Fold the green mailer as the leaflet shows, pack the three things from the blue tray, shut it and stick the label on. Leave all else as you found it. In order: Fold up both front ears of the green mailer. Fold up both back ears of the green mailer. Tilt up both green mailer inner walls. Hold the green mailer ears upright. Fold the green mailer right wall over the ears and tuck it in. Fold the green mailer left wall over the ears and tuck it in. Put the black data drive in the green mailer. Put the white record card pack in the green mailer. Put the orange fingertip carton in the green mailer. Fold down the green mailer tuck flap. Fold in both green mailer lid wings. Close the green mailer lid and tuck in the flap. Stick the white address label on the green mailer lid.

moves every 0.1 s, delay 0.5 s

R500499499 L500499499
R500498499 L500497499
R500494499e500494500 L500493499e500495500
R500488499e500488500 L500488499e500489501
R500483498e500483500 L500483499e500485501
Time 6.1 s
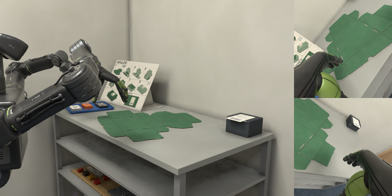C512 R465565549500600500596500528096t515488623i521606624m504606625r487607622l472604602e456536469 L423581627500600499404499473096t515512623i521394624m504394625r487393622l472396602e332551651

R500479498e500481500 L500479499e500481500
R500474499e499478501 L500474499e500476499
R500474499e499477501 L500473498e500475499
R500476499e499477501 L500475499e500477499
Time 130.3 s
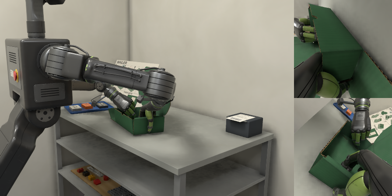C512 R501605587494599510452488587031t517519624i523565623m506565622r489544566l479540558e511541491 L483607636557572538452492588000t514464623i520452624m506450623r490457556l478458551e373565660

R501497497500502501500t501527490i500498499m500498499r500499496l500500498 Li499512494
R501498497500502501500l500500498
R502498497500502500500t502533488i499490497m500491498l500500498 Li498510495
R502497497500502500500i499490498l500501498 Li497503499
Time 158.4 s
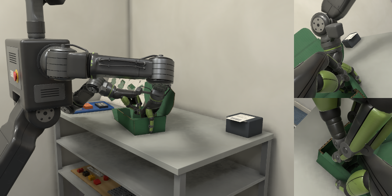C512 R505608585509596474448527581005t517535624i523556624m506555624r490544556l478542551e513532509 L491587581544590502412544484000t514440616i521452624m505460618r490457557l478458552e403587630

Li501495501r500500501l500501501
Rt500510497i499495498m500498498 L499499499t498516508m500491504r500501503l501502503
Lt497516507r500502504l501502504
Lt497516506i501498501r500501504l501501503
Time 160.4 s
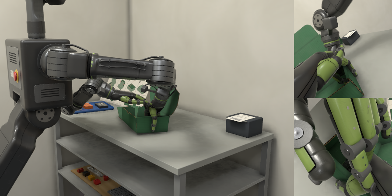C512 R507607585501596472449524582006t517535624i523557625m506555624r490544556l478542551e513533510 L489588580542591502411542482001t555403579i524380617m502393629r485399622l457385592e403588629

Lt497502498i500504499m500500495r500500498l501499496
R499502500500501498500 L498501501i500503499m500500496r500500499
R499501500500502498500 L498503502500501500500t499501498
R499501500499503499500 L498505502
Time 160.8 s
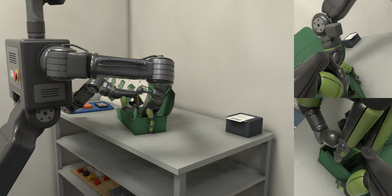C512 R505608585508596473448527581006t517535624i523557625m506554623r490544556l478542551e513533509 L491586580544590502412544484000t527452584i517447626m506456580r490460571l476462566e404587630

R499501500499503499500 L498505502500501500500
R499501500500502499500 L498505502
R499501500500501499500 L498505501
L499506501
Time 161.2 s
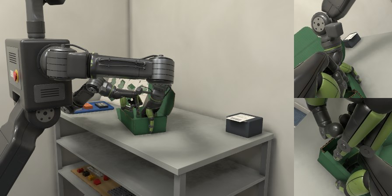C512 R505608585509596474450527582006t517535624i523557625m506554623r490544556l478542551e513532509 L491587581544590502412544484000t522456581i517452625m506456575r490460567l477461560e403587630

L499506501
L499505500i500501500
hold
Li500501500
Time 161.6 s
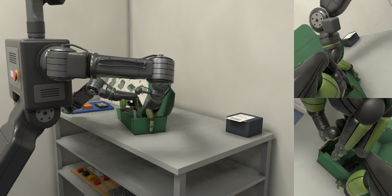C512 R505608585508596473453527584006t516535624i523557625m506555624r490544556l478542551e513532509 L491590581544590501411544485000t521456580i517452625m506457574r490460566l478461560e401588631

hold
hold
L500507501
L500508501
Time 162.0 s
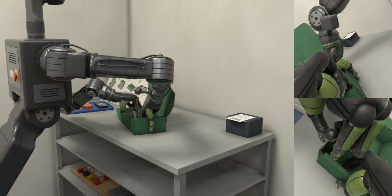C512 R505608585508596473453527584006t516535624i523557625m506555624r490544556l478542551e513532509 L490591581545589501412545485000t521456580i517452625m506457574r490460566l478461560e400588631

L500510500
L501511500
L501513500
L501514500
L501514500i500499500
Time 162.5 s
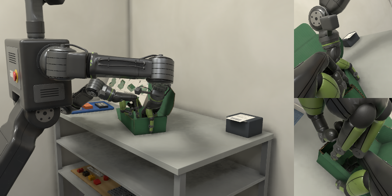C512 R505608585508596473453527584006t516535624i523557625m506555624r490544556l478542551e513532509 L491591581546589501412545485000t521456580i517452624m506457574r490460566l478461560e400588631

hold
R499501500499500500500 Li500501500
Li499498501
hold
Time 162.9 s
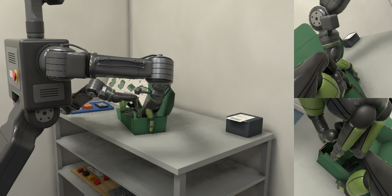C512 R505608585508596473453528584006t516535624i523557625m506555624r490544556l478542551e513532509 L491591581546589501412546485000t521456580i517453624m506457574r490460566l478461560e399588631

Li500499500
L501514500
L501516500
L501518500
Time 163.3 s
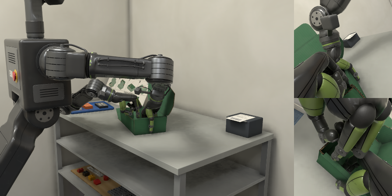C512 R505608585508596473453528584006t516535624i523557625m506555624r490544556l478542551e513532509 L491591581547588501413546485000t521456580i517453624m506457574r490460566l478461560e399589631

L500519500
L500521500
L501522500i500501500
L501523500
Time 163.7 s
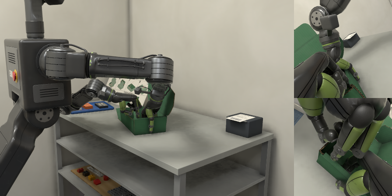C512 R505608585508596473453528584006t516535624i523557625m506555624r490544556l478542551e513532509 L491591581547588501413546485000t521456580i517452624m506457574r490460566l478461560e399589631

Li500503499
Li500501499
Li500502499
Rt502512496i500498499 Li500501499
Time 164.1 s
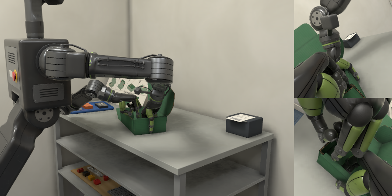C512 R505608585508596473453528584006t516535624i523557625m506555624r490544556l478542551e513532509 L490591581548588500413547485000t521456580i517451624m506457574r490460566l478461560e398589631

Li501503499
Li501504498
Li501505498
Li501506498
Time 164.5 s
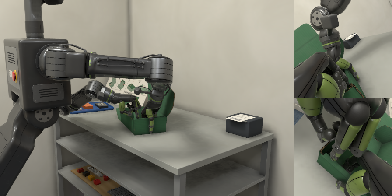C512 R505608585508596473453528584006t516535624i523557625m506555624r490544556l478542551e513532509 L490591581548588500413548485000t521456580i517451625m506457574r490460566l478461560e398589631

R499500500t503520493i500493498m500493497r499499501l501500501 L501517500i501508497
Rt504531486i499488495m500488493 L499508500i501509497e504497502
R499499500t504533485i498486495m499487493 L498500501501501504500
R498498500m499487492 L496491502501502503500i502511496
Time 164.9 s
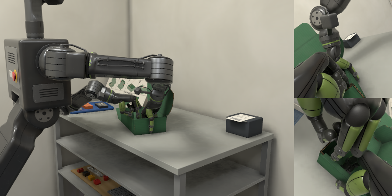C512 R505608585508596473453528584006t516535624i523557624m506555624r490544556l478542551e513532509 L490591581548588501413548485000t521456580i517451625m506457574r490460566l478461560e398589631

R498498500500498499500t503532484r500500499l500500499 L491483507501504503500i501508497
R498498500500496499500 L486479515501506502500i500498501
R499499499499494500500 L483482525502510503500i499494502
R500499500499492500500m496485492 L480484533502514504500i499495502
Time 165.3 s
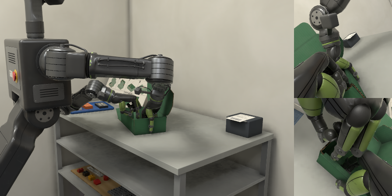C512 R505608585508596473453528584005t517536624i524557624m507555624r490543556l478542551e513532509 L490591581547589501412546485000t521456580i517451625m506457574r490460566l478461560e399588632

R500499500499491499500 L479486538502516504500i500498501e465462548
R500500500499492499500 L478488539503517504500i500498501
R500500499499493500500e499499505 L479490539503517504500i500498501
R499500498499494500500 L481493538502518504500
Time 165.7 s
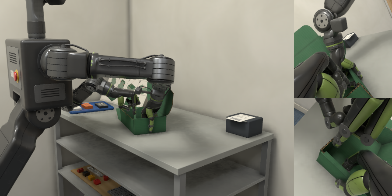C512 R505607585509596474451527583005t518536624i524557625m509555624r490543556l478542551e513532508 L487586585543590499410543491000t521457580i518458623m506457574r490460566l478461560e399585637

R499500498499496499500 L484497538501518503500
L487500538500518502500
R500500499498498499500 L489501538500518502500
L489502538501517502500
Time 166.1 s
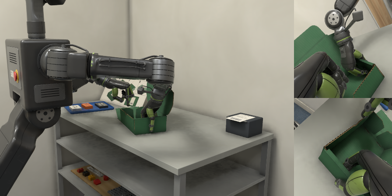C512 R506607585512596475442527577004t519536624i523557625m509555624r490543556l478542551e513533510 L478581600536593494408537514000t521456580i518454624m506457574r490460566l478461560e385569656

L489503536501518501500
L489503535500519501500
L489503535500519502500
L489503535501518502500
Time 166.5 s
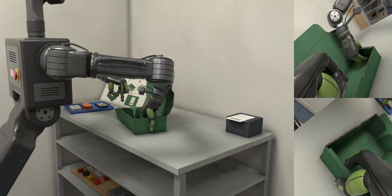C512 R506607585513596476437527573004t520536624i523557625m509554624r490543556l478542551e513533510 L471580617530595488414532539000t521456580i518452625m506457574r490460566l478461560e368552666

Rt499532484i498487494m496486491 L489503535502518501500
L489503535501519501500
L492502526501514501500
L496500512501507501500
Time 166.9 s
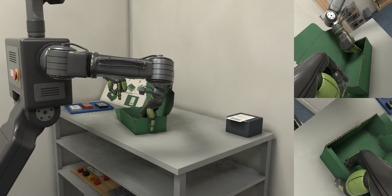C512 R506607585513596476437527573005t520536624i523557625m509554624r490543556l478542551e513533510 L466582634524595482426530560000t521456580i518452625m506457574r490460566l478461560e364548667

L498500501
hold
hold
hold
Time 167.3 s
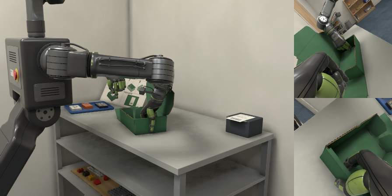C512 R506607585513596476437527573004t519536624i523557625m508554623r490543556l478542551e513533510 L461583650517596477445528579000t521456580i518452625m506457574r490460566l478461560e370549667

hold
L501499498
hold
hold
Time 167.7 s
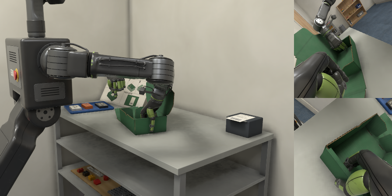C512 R506607585513596476437527572004t519536624i523558624m508554623r490543556l478542551e513533510 L460584653515596477450527582000t521456580i518452625m506457574r490460566l478461560e372549667

Rt498532484i499487495m497487492
hold
Rm500490495 L501498496501499500500
Ri498488496m504496499 L511499481503495502500
L521501464506490505500
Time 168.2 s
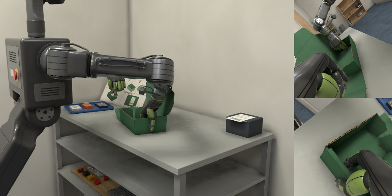C512 R506607585513596476437527572004t519536624i523558624m508554623r490543556l478542551e513533511 L461584653514596477450527582000t521456580i518452625m506457574r490460566l478461560e372549667

R500499498499500500500t496532484m501492496 L525501456508488506500
Rm500490494 L525502457507488506500
L521505463506488504500e519498500
R499500499 L516510471505489503500
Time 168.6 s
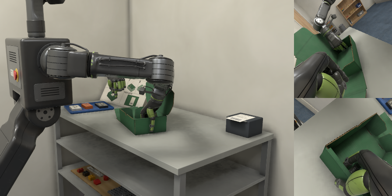C512 R506607585514596476437527573003t520536624i524558625m502551621r490543556l478542551e513532510 L461584653515596477449527582000t521456580i518452625m506457574r490460566l478461560e372549667

Rm498488494 L509515480502491502500
L503519487501492501500
L497520492501494500500
L493516493500495499500
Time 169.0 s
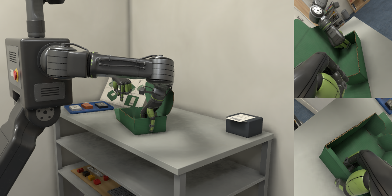C512 R506607585513596476437527573004t520536624i525558625m506554623r490543556l478542551e513532510 L471585637509599489435514575000t521456580i518452625m506457574r490460566l478461560e379549666

L489509492500495499500
Rt496532484i497487495m499489494 L486504490500495500500
L485501488500493500500
L485500486500491500500
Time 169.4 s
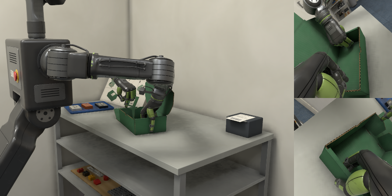C512 R506607585513596476437527573004t519536624i524558625m507554623r490543556l478542551e513533510 L475592628506600495424508565000t521456580i518452625m506457574r490460566l478461560e383551666

L485500486500491500500
L487497487500492500500
L493487495500495500500i499501500
L500477504
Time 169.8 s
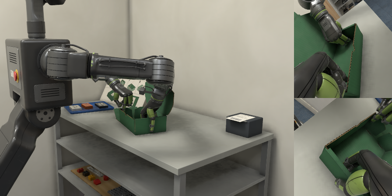C512 R506607585513596476437527573004t519536624i524558625m506554623r490543556l478542551e513533510 L471596624507600496420508559000t521456580i518452625m506457574r490460566l478461560e378552666

L502476511499503500500
L500481517499506499500
L496487524498510497500i500499500
L493492529496514496500
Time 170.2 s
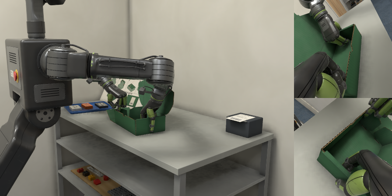C512 R506607585513596476437527573004t518536624i523557625m507555623r490543556l478542551e513533510 L465596619508600496413509548000t521456580i517451625m506457574r490460566l478461560e373553666

L492495532496515496500
L492496532496516496500i500498501
L493496532496516496500i500498501
L493496532496516496500
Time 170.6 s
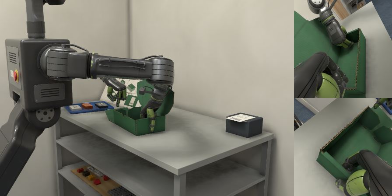C512 R506607585513596476437527572004t517536624i523557625m507555623r490543556l478542551e513533511 L466588623508600495414510550000t521456580i517453624m506457574r490460566l478461560e371548667

L492496532497516496500i499499500
L493496529497515496500
L496497517498509497500
L498498505i500498501
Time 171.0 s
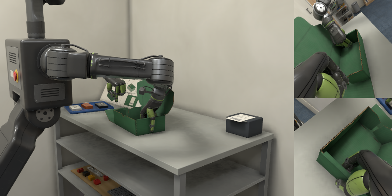C512 R506607585514596475437527572004t518536624i523557625m507555623r490543556l478542551e513533510 L463585637512598487428518567000t521456580i518455624m506457574r490460566l478461560e366547667

Li500498501e502497501
hold
hold
Li499499500
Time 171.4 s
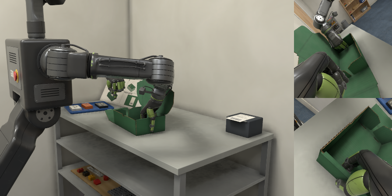C512 R506607585514596475437527572004t517536624i523557625m507555623r490543556l478542551e513533510 L460584651515596478446526580000t521456580i518454624m506457574r490460566l478461560e370549667

Lt500499507i499491502m500500504
Lt498507528i500472505m499498520
Lt496531543i501455503m499477542l501500500
Lt495553533i506456498m500445544
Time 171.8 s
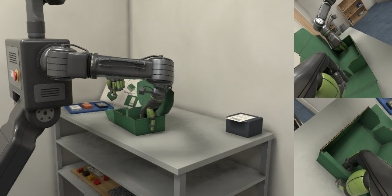C512 R506607585514596476437527572004t517536624i523557625m507555623r490543556l478542551e513533510 L459584653515596477449527581000t521456580i518453624m506457574r490460566l478461560e370548667

Lt496548515i505474497m501447528
Lt498526501
Lt499509499i503490497m501484500
Lt500504499m500491500
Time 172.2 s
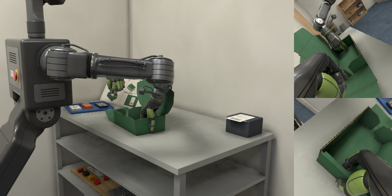C512 R506607585514596475437527572004t517536624i523557625m507555623r490543556l478542551e513533510 L459584653515596477449527581000t521456590i517442627m506457581r490460566l478461560e370548667

Rt499530486i498489496m498488495 Lt500499500i501498499m500497499
Rt497515495i499495499m499494498 L500501500500501500500t500499501m500501500
R500498499t501500500i500501500m501500500 L499503502t500497501i500502501m500501500
R500497499t501498500i500502500m501503500 L498503503499500499500t500495501i500504501m500501500l501500499
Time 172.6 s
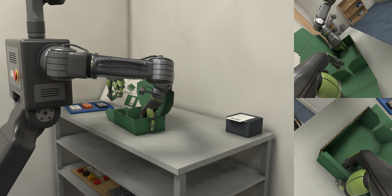C512 R506607585514596475437527572004t517536624i523557625m507555623r490543556l478542551e513533510 L459584653515596477449527581092t515508624i522401626m506403626r490460566l478461560e370548667

Rm501502500 L498503503499500499500t500490502i500506501m500504500r500500498l501500498
R499497499 L498503503t500496500i500505500m500505500r500500499l501500500
Rt500499500i500501500m500501500 L499504502499501500500t500501500i501500500m500501500
R499496499502501500500t499488500i500512500m500512501r500500503l501499503 L499504502t500493501i500503501m500505501l500500499
